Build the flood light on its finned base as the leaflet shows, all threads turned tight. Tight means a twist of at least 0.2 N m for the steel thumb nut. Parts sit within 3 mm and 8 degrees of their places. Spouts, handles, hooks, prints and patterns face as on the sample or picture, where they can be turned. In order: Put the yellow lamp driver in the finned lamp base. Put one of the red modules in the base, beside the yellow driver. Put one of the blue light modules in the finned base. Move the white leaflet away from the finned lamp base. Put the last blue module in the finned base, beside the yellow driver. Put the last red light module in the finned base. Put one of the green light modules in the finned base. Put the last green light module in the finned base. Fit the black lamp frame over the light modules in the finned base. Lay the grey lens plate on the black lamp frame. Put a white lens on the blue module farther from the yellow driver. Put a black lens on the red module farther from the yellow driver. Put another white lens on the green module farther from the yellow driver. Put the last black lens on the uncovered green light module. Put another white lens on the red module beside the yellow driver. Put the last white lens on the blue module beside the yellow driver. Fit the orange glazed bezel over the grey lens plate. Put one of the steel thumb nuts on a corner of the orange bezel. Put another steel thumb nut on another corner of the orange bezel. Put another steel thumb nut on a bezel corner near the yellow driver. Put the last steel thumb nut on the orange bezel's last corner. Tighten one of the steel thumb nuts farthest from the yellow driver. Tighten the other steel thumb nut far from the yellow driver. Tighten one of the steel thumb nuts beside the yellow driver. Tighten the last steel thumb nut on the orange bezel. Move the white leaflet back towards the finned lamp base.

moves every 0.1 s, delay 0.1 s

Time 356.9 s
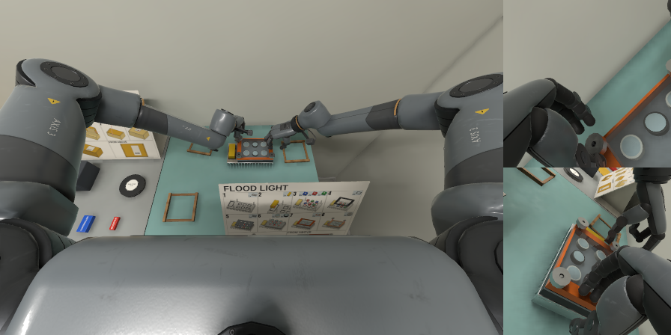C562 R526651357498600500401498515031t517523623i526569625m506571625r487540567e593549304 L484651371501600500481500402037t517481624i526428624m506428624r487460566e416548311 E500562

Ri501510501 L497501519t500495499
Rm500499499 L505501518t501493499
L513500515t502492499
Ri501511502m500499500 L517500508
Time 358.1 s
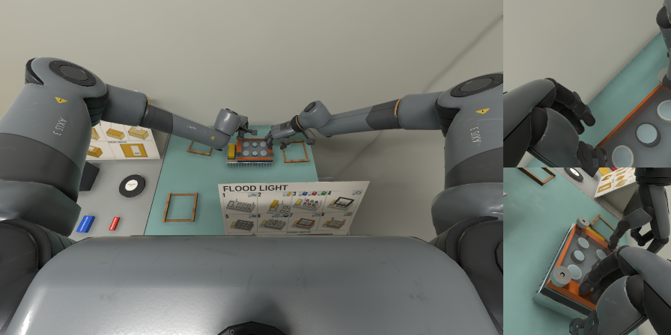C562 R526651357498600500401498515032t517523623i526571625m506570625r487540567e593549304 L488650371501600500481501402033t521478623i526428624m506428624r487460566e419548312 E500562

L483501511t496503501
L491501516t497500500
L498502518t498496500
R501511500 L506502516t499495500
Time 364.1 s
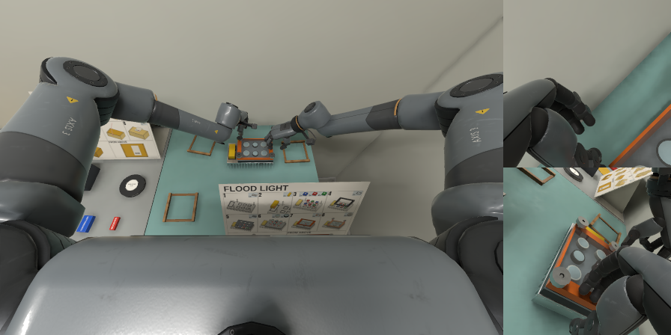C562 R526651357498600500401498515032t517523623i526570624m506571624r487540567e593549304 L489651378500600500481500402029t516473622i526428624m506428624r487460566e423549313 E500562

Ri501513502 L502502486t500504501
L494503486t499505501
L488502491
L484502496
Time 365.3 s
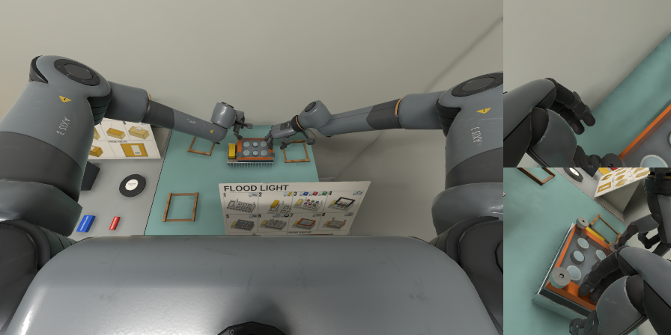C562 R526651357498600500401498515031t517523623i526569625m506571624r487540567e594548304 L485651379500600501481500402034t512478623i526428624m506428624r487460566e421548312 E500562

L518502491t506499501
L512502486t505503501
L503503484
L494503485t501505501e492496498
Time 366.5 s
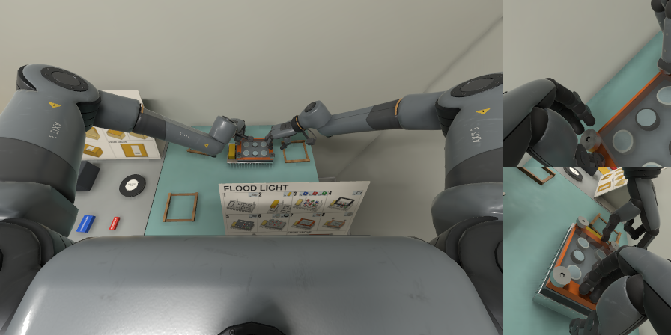C562 R526651357498600500401498515032t517523623i526571625m506571624r487540567e594549304 L486651368501600505481505402035t516479624i526428624m506428624r487460566e415550310 E500562

hold
R500511500
L499502503
L499502504
hold
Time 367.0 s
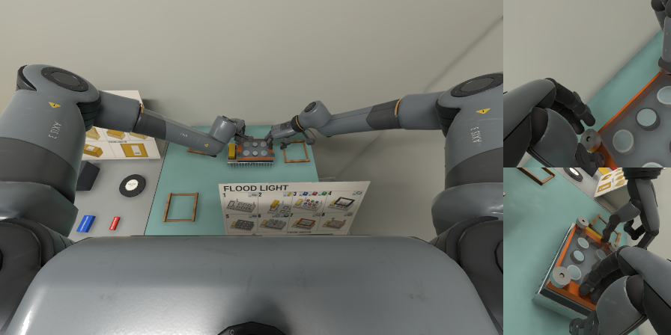C562 R526651357498600500401498515032t517523623i526570625m506571624r487540567e593549304 L486652368501600505481505402034t517479624i526428624m506428624r487460566e415550310 E500562

hold
L500501502500482500500t500499500
L499501501500465500500e518510506
L500501500500459500500
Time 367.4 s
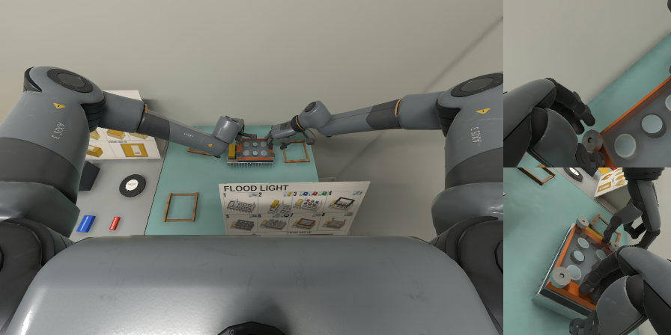C562 R526651357498600500401498515031t517523623i526570625m506571624r487540567e594549304 L486651368501600505499505400034t517479624i526428624m506428624r487460566e417551310 E500562

Ri501513501 L501501501500457500500e530515507
L501502501500457501500
L501503501500460501500
L500503500500475501500
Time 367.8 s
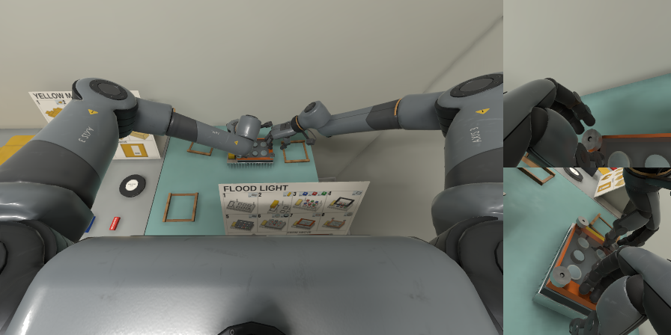C562 R526651357498600500401498515032t517523623i526571624m506571624r487540567e593549304 L485652368497600504558505419033t517478624i526428624m506428624r487460566e428557313 E500562

hold
hold
Ri501511502 L499501502499500500500
hold
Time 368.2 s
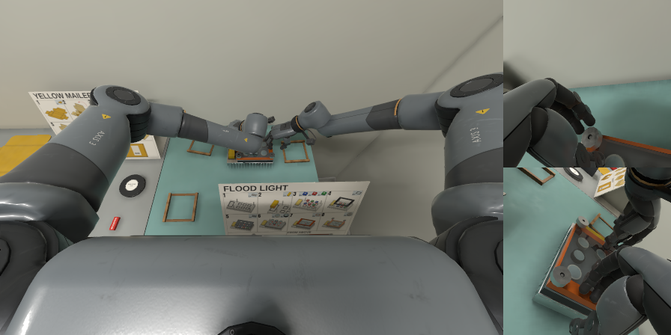C562 R526651357498600500401498515032t517523623i526571624m506571624r487540567e593549304 L485652368496600504569506428033t517478624i526428624m506428624r487460566e433561313 E500562

L500502503500500500500
Lt500497500i500502500m500502500
L501501503t500495500i500504500m500504500
L501501504m500504500
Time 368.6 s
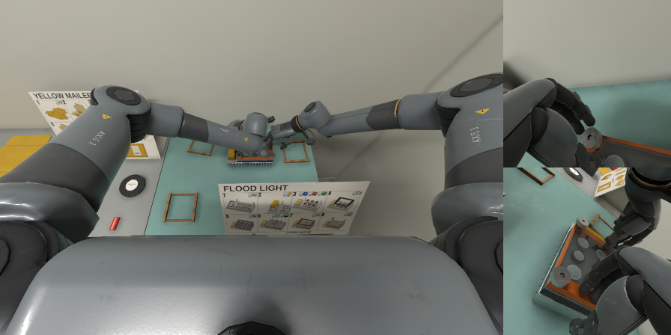C562 R526651357498600500401498515032t517523623i526571625m506571624r487540567e593549304 L486652368496600504569506428031t517477624i526429624m506429624r487460566e433561313 E500562

Lt500496500i500504500m500504500
Lt500496500i500504500m500504500
Li500504500m500504500
Lt500496500i500502500m500504500
Lt500495499m500502500
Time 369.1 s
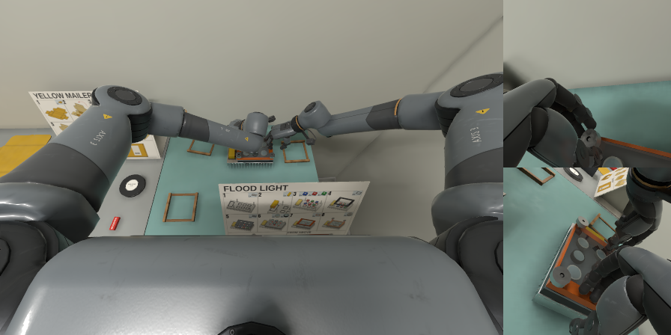C562 R526651357498600500401498515032t517523623i526571625m506571624r487540567e593549304 L486652369496600504569506428021t517472624i525434625m506435625r487460566e433561313 E500562

Lt502483495i499508498m500507497r500500498
Lt503472489i499514495m500512494r500500497
L499502502500501500500t503477491i499512496m500510495
Ri501511502 L499501502500508500500t503478492m500510496r500500497e495493501
L499501502500515500500t503479493i499512497r500500497
L499501502499518500500t503477492m500511496
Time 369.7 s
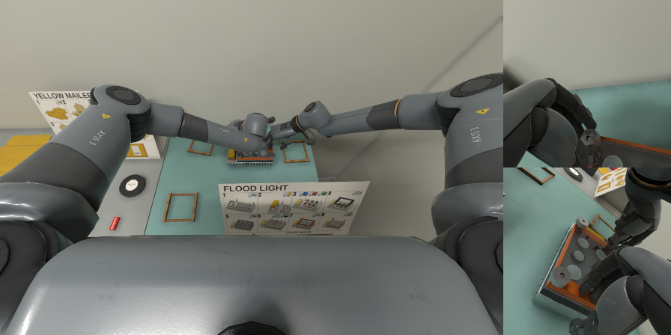C562 R526651357498600500401498515032t517523623i526571625m506571624r487540567e593549304 L486652368496600504565506425017t517469623i525435624m506436624r487460563e432560313 E500562

L499501502499518500500i499513496r500500497
L499501502500518500500t503476491
Ri501512501 L499501502500518500500t503473490i499515495m500512495r500499497e487490499
L499501502500519500500t503472489
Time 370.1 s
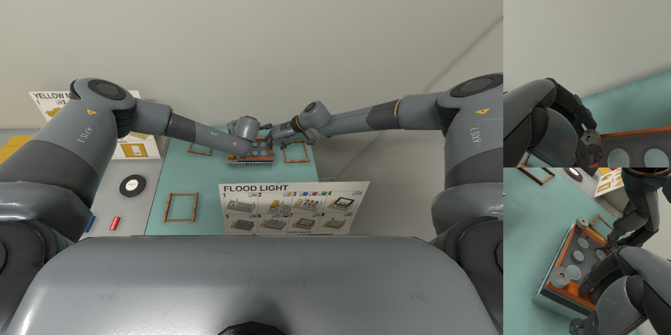C562 R526651357498600500401498515032t517523623i526570625m506571624r487540567e593549304 L486652368497600505543506410017t517469623i525435624m506437624r487460560e426557313 E500562

L499501502499519500500t503470488i499516495m500514494r500499498
L499501503499518500500r500499499
L499501503500518499500r500499499e490492498
L499501502500518499500t503470487m500513494r500499499
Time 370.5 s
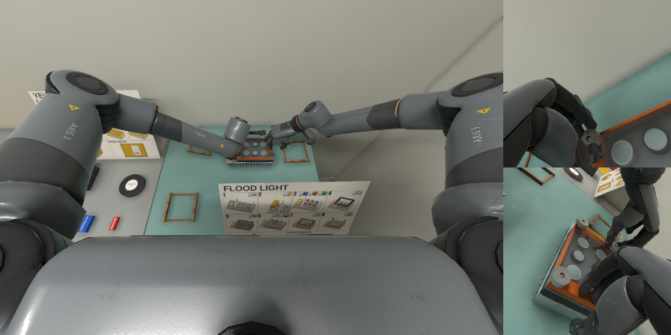C562 R526651357498600500401498515032t517523623i526571625m506571624r487540567e594548304 L486651368498600505515505401016t517469623i525435624m506437624r487459557e421553312 E500562

L499501502499518500500
L499501503499519500500
L499501503500519500500
L499501503500518500500
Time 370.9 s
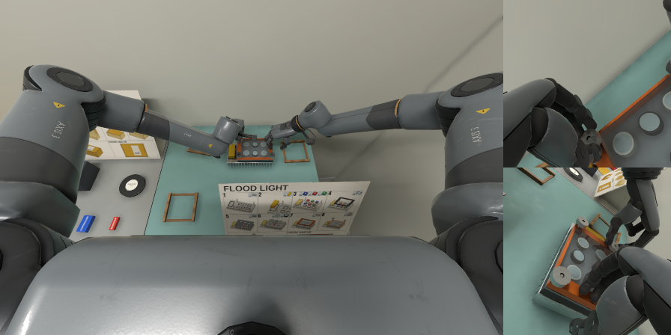C562 R526651357498600500401498515032t517523623i526571625m506571624r487540567e593548304 L485651368500600505487505401016t517469623i525435625m506437624r486458557e416550310 E500562

L499501503500518500500
L499501503500518500500e495494498
L499501503500518500500
L500501503499518500500
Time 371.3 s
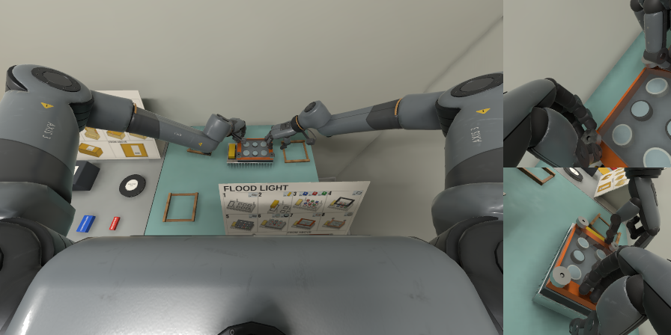C562 R526651357498600500401498515032t517523623i526571625m506571624r487540567e593549304 L485652368502600505460506408016t517469623i525435625m506437624r486458556e413549309 E500562

L500501503499518500500
L499501504500519500500
L499501503500519500500
L500501503499518500500
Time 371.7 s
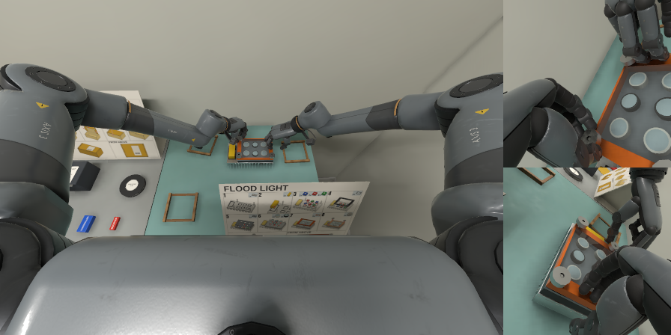C562 R526652357498600500401498515032t517523623i526571625m506571624r487540567e593549304 L485652368503600505436505423016t517469623i525435625m506437624r486458556e411549308 E500562

L500501504499518500500
L500501504500518499500
L500501504500518499500
L500501504500518500500
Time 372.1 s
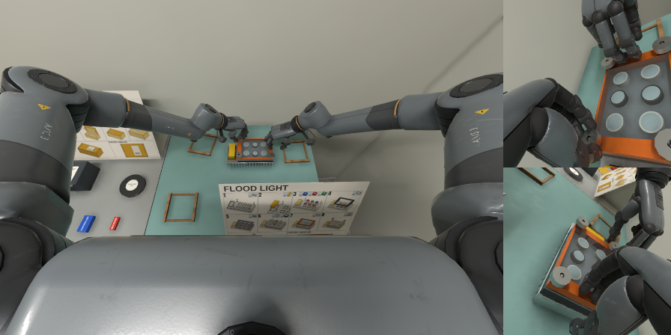C562 R526652357498600500401498515032t517523623i526571625m506571624r487540567e593549304 L485652368504600503417505444016t517469623i525435625m506437624r486458556e411550308 E500562

L500501504500518501500t502471488i499517494r500499500
L500501504500519500500
L500501504499519500500
L500501504499518500500
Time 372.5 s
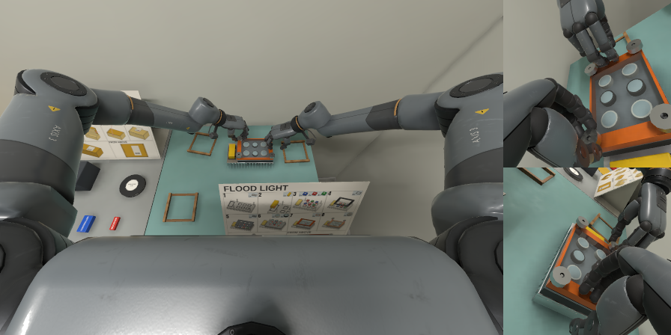C562 R526652357498600500401498515032t517523623i526571625m506571624r487540567e593549304 L484652368505600502405505469016t518469623i525435625m506437624r486457556e413552309 E500562

Ri501511502 L500501504500518500500
L501501504500518500500
L501501504500518501500
L501501504500519501500
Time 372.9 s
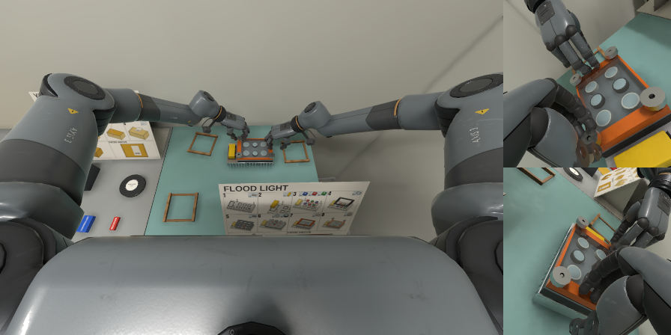C562 R526651357498600500401498515032t517523623i526571625m506571624r487540567e593549304 L484652368506600500400506497016t518469623i525435625m506437624r486457556e419554311 E500562

L501501504500519500500
L500501504500518500500
L501501504500518500500
L501501504500518500500
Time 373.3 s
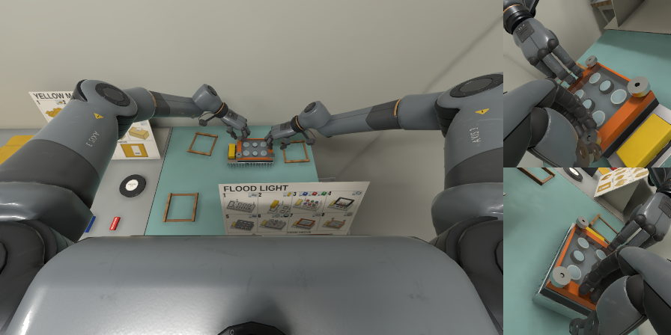C562 R526651357498600500401498515032t517523623i526571625m506571624r487540567e593549304 L484652368505600499403505525016t518469623i525435625m506437624r486457556e427559313 E500562

L501502504500517501500t501471488
L501501504500511501500
Ri501511501
hold
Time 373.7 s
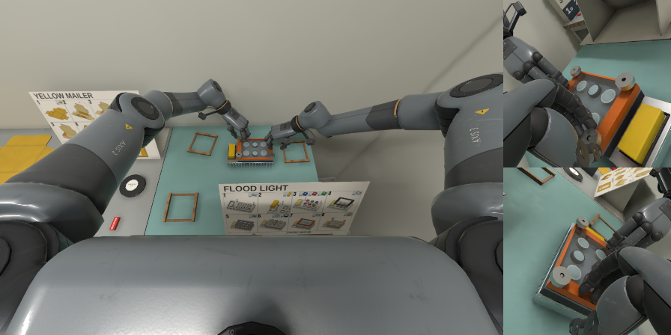C562 R526651357498600500401498515032t517523623i526571625m506571624r487540567e593549304 L484652368504600498412505547016t517469623i525435625m506437624r486457556e437565313 E500562

hold
Lt500485495i499509497m500507497
Lt501500500i500501500m500501500
Lt500501500i500499500m500499500
Lt500501500i500499500m500498500
Lt499501500i500499500m500498500
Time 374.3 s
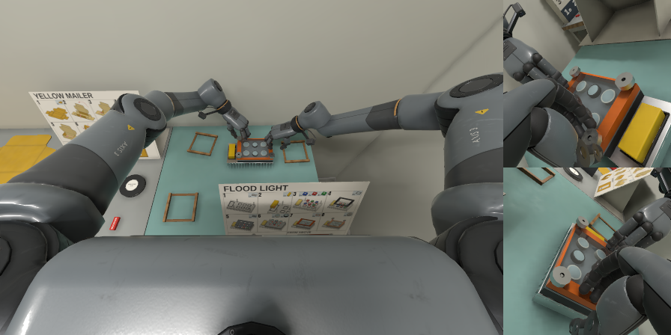C562 R526652357498600500401498515032t517523623i526571624m506571624r487540567e593549304 L484652369504600498412505547019t518471623i525433625m506436624r486457556e437566313 E500562

Lt500502500i500498500m500497500
Lt499508500i501494500m500493500r500502504
Li501494499m500495500r500503506
Lt499505500i500497499m500496500r500503507
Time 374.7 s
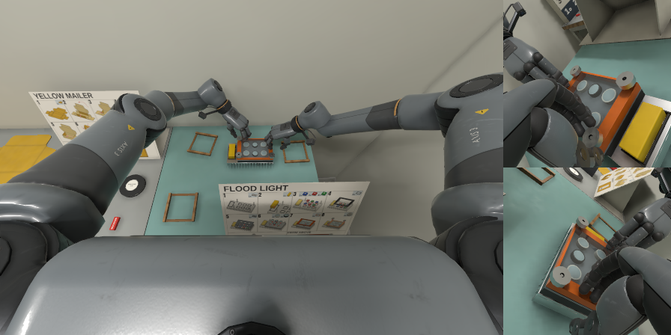C562 R526652357498600500401498515032t517523623i526571624m506571624r487540567e593549304 L484652369504600498412505547029t517475623i526429625m506431624r487458558e438566312 E500562

Li500501500r500501506
Lr500500504
hold
L499502501499492500500r500500502
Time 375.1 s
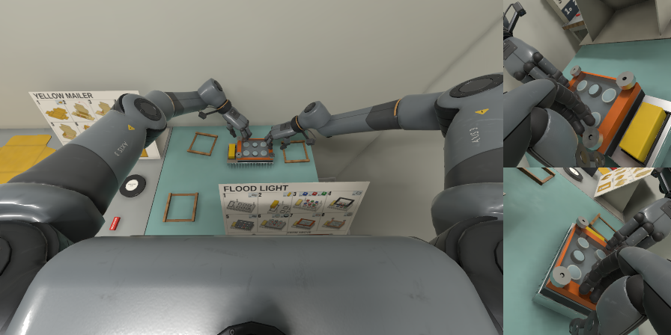C562 R526652357498600500401498515032t517523623i526571624m506571624r487540567e593549304 L484652369504600498412505547034t517478623i526428625m506428624r487460565e438566312 E500562

Ri501510502 L499502501499478499500r500500501
L499500501500468499500
L500499500500461499500
L501499500500454499500
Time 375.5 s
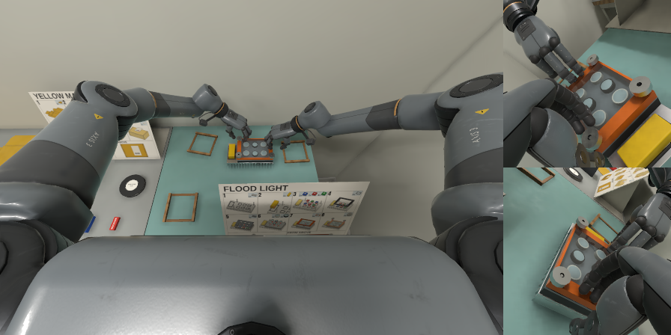C562 R526652357498600500401498515032t517523623i526570625m506571624r487540567e593549304 L484652368505600499401505513034t517478623i526428625m506428624r487460567e426559312 E500562

L501500500500449499500
L501501500500447499500
Ri501511502 L501502501500447499500
L501502501501447499500
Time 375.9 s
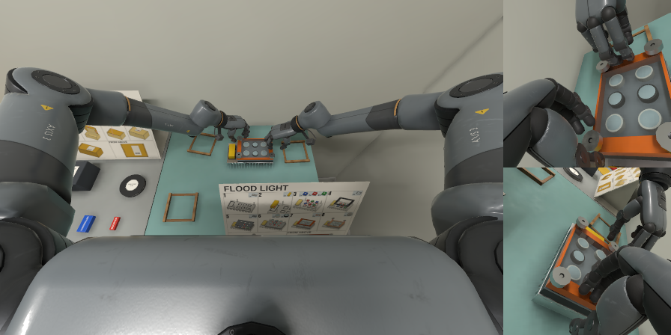C562 R526651357498600500401498515032t517523623i526570625m506571624r487540567e593549304 L485651368504600503419505441034t517478623i526428625m506428624r487460567e412550308 E500562

L500502501500446500500e512493506
L500502501500446500500e522500510
L501503501500447501500e529505511
L501503502500447501500
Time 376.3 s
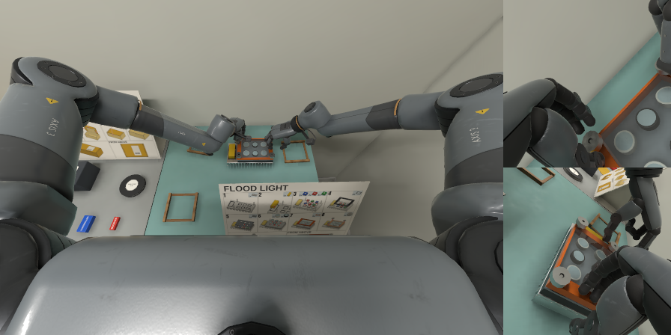C562 R526651357498600500401498515032t517523623i526570625m506571624r487540567e593549304 L486651368502600505487506401034t517478623i526428625m506428624r487460567e416547311 E500562

Ri501511501 L501503502500447501500e537518509
L501504502500448501500
L501503501500459501500
Ri501511501 L501503500499480501500
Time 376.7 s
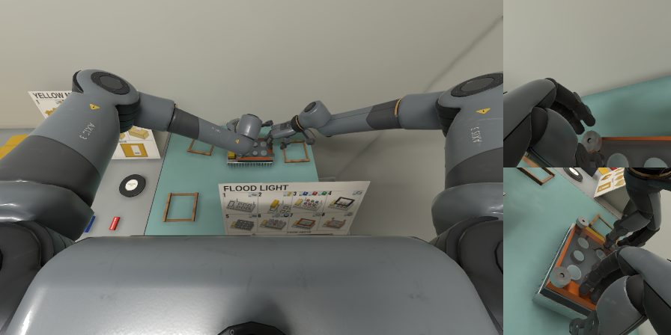C562 R526651357498600500401498515032t517523623i526571625m506571624r487540567e593548304 L486651369497600505559506420034t517478623i526428625m506428624r487460567e430554314 E500562

Ri501511501
hold
L499501502500500500500
hold
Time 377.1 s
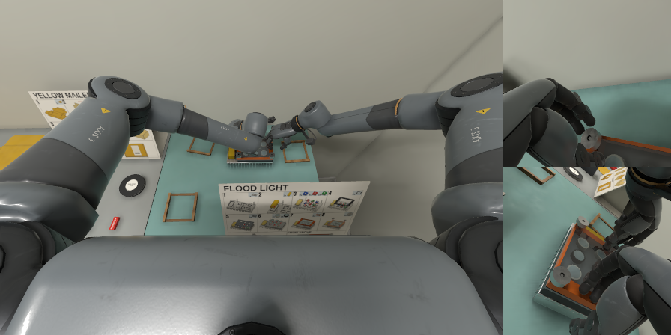C562 R526651357498600500401498515032t517523623i526571624m506571624r487540567e594549304 L486651368496600504567506426034t517478623i526428625m506428624r487460567e434557314 E500562

L500502503t500495500i499506500m500505500
L500502503
Ri501510502 L499502503i499506500m500505500
Lt500496500i499506500m500505500
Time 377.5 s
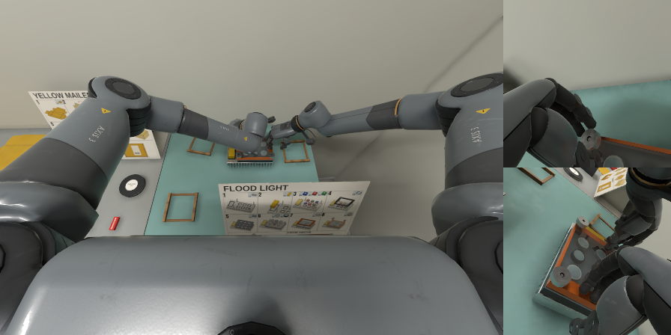C562 R526651357498600500401498515032t517523623i526571624m506571624r487540567e593548304 L486651369496600504567506426025t517474623i525433625m506433624r487460567e434557314 E500562

Lt500496500i499506500m500505500
Lt500501500i500502499m500505500
Lt501495499i500505499m500502499
Lt502482495i499510497m500507497r500500498
Lt503471490i499515495m500511494r500500497
Lm500512495
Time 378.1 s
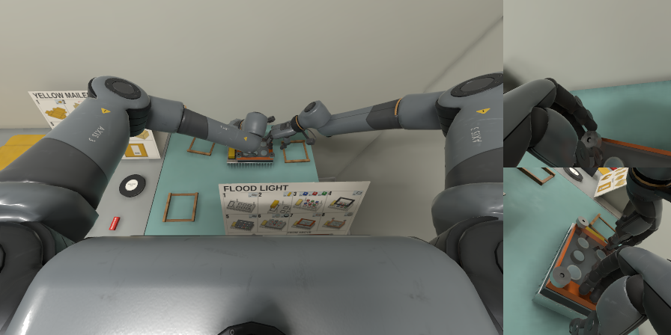C562 R526651357498600500401498515032t517523623i526571625m506571624r487540567e593548304 L486651369496600504567506426018t517472623i525437625m506437624r487460566e434557314 E500562

Lt503473490i499517494m500513494r500500497
Lt503470488i499518493m500515493r500500497
hold
Lr500500497
hold
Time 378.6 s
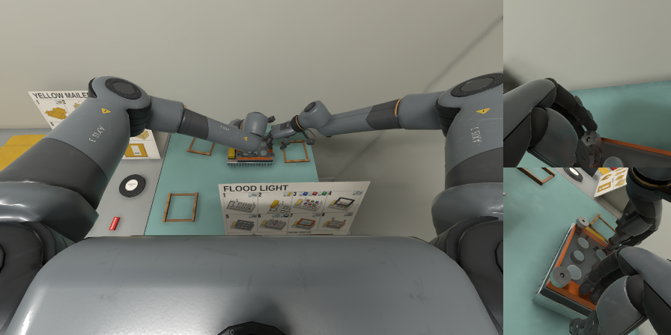C562 R526651357498600500401498515032t517523623i526571625m506571624r487540567e593548304 L486651369496600504567506426017t517470623i525437625m506437624r487460560e434557314 E500562

hold
Lr500499498
hold
L500501501500504500500e497494500
L499501501500512500500r500499498e493491501
L499501501500517500500
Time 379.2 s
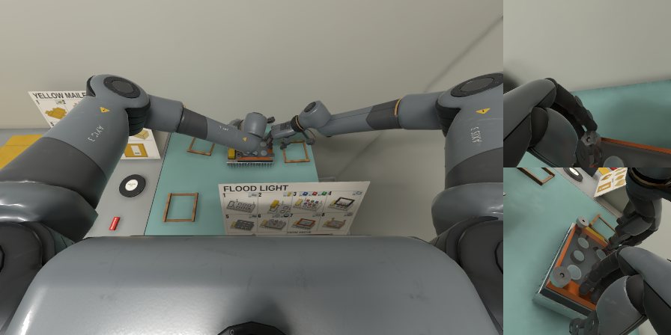C562 R526651357498600500401498515032t517523623i526571625m506571624r487540567e593549304 L486652369496600504564506423017t517470623i525437625m506437624r487459558e434557314 E500562

L499501501499518500500
L499501501499519500500
L499501501500519500500
L499501501500519500500e487491498
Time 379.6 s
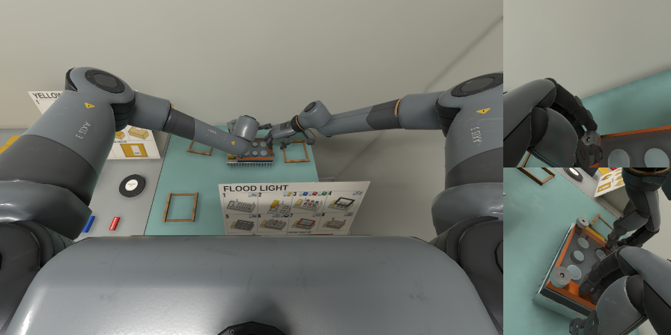C562 R526651357498600500401498515032t517523623i526571625m506571624r487540567e593548304 L486651368498600505540505409017t518470623i525437625m506437624r487458556e428553314 E500562

L499501502500519500500
L499501502500516500500
L499501502500511500500t501470488m500514494r500499500
L499501502500507500500
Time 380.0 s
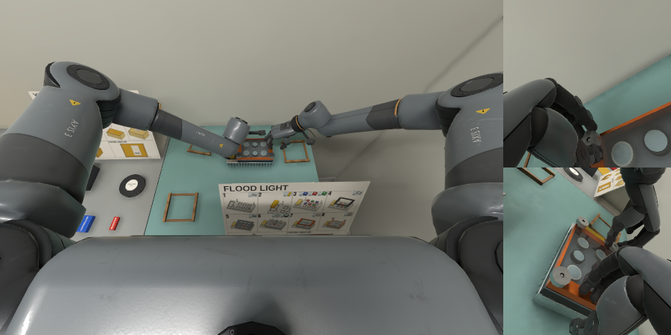C562 R526651357498600500401498515032t517523623i526571625m506571624r487540567e593549304 L486651368499600506517506402017t518471623i525437625m506437624r487458556e423550313 E500562

L499501502499506500500
Ri501510502 L499501502499507500500
L499501502500507500500
L499501502500506500500e497495499
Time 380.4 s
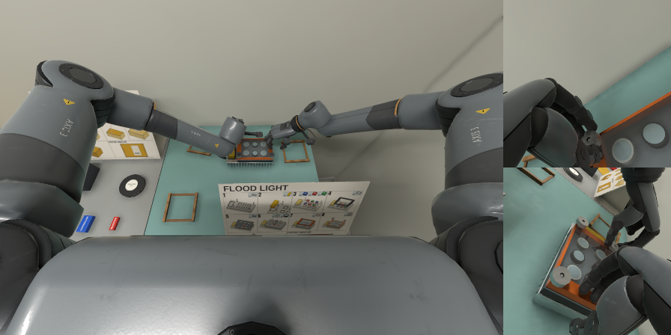C562 R526651357498600500401498515032t517523623i526571625m506571624r487540567e593549304 L486651368499600505507505400017t518471623i525437625m506437624r486457556e421549312 E500562

L499501502500506500500
L499501502500507500500
L499501502500507500500
L499501502500506500500
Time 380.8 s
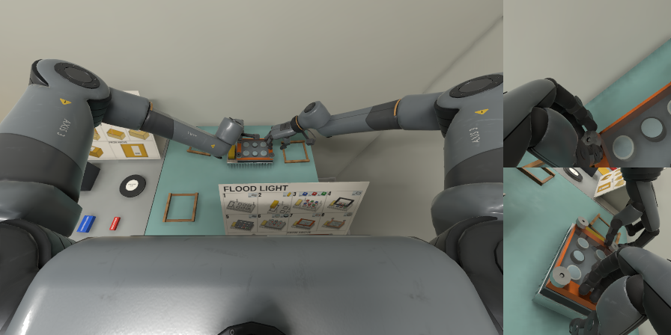C562 R526652357498600500401498515032t517523623i526571625m506571624r487540567e593549304 L485652368500600506498506400017t518471623i525437625m506437624r486457556e420549312 E500562

L499501502500506500500
L499501502500507500500
L499501502499507500500
L500501502499506500500
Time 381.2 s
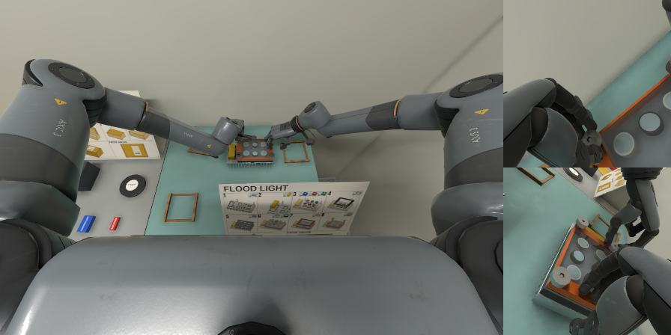C562 R526652357498600500401498515032t517523623i526570625m506571624r487540567e593549304 L485652368500600506489506401017t518471623i525436625m506438624r486457556e418548311 E500562

Ri501511501 L500501502500506500500t500470488i498520493
L501501502500507500500
L501501502500507500500
L501501501500509500500e497496499
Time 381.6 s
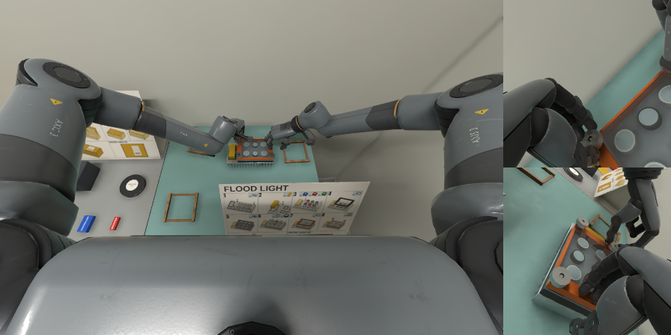C562 R526652357498600500401498515031t517523623i526570625m506571624r487540567e594549304 L485652368501600506480506402016t514470623i525436625m506439624r486457556e417548311 E500562

L501501501500514500500t505471488m500511495
L501501502499515500500
Ri501512502 L501501501499512500500
L501501501500508500500
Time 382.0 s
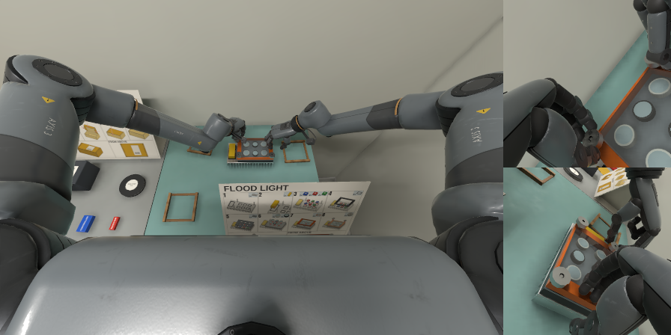C562 R526651357498600500401498515031t517523623i526570624m506571624r487540567e594548304 L485651368501600505462505407015t514470623i525436625m506440624r486457556e415546310 E500562

L501501501500507500500
L501501501499507499500t506471488i498521492
L501501501499507499500
L501501501500509500500
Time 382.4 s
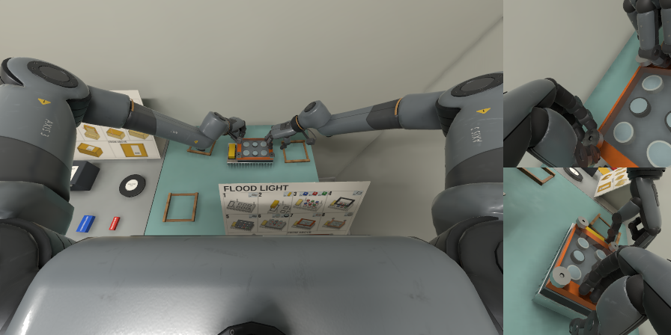C562 R526651357498600500401498515032t517523623i526570625m506571624r487540567e594548304 L485651368503600505453506412016t515470623i525436625m506440624r486457556e413547309 E500562

L502501501500514500500
L502501501499515500500
L502501501499512500500
L502501501500508500500
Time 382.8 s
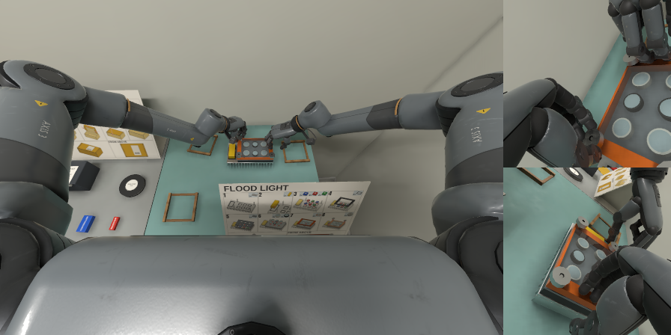C562 R526651357498600500401498515032t517523623i526570625m506571624r487540567e594548304 L485651368503600505438505421016t516470623i525436625m506441623r486457556e412547308 E500562

Ri501512501 L502501501500507500500
L501501501499507500500
L501501500499507500500t503470488m500508496
Ri501512502 L502501500500507500500
